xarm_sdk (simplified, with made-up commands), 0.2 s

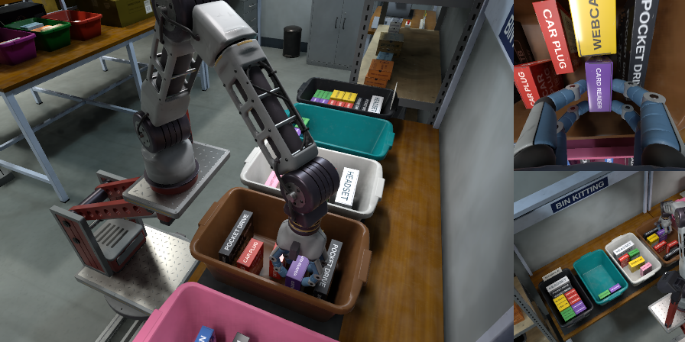R 756 -215 122, 0 0 -100, 100 -4 0, 31, tips 18 -23 146, 18 24 146, -18 24 146, -18 -23 146. Base. Camera 836 -613 731, -31 70 -64, 92 40 0
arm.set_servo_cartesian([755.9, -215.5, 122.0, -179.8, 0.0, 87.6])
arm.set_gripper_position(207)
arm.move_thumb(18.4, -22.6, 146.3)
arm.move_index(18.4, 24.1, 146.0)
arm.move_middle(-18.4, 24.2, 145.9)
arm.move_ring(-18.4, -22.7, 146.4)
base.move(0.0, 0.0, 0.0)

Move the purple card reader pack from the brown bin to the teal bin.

arm.set_servo_cartesian([755.9, -215.5, 175.0, -179.8, -0.1, 87.6])
arm.set_gripper_position(106)
arm.move_thumb(18.4, -13.9, 143.8)
arm.move_index(18.4, 11.1, 142.3)
arm.move_middle(-18.4, 12.5, 142.5)
arm.move_ring(-18.4, -10.7, 142.8)
base.move(0.0, -0.2, 0.0)
